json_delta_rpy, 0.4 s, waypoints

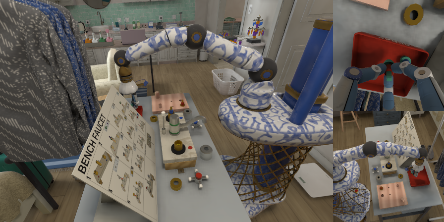R 679 6 80, -1 0 -100, 12 99 0, 10, tips 0 -13 145, 12 7 144, -11 7 145. Base. Camera 446 729 536, 6 -83 -56, -100 -4 -4

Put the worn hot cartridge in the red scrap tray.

{"arm": {"position": {"x": 0.0, "y": 0.3, "z": -7.9}, "rotation": {"roll": 0.0, "pitch": -0.1, "yaw": 0.0}, "grip": 0.08, "thumb": {"thumb_x": 0.0, "thumb_y": 18.0, "thumb_z": -11.0}, "index": {"index_x": -25.0, "index_y": -13.0, "index_z": -17.0}, "middle": {"middle_x": 25.0, "middle_y": -15.0, "middle_z": -19.0}}, "base": {"forward": 0.2, "left": -0.1, "turn_left": 0.0}}
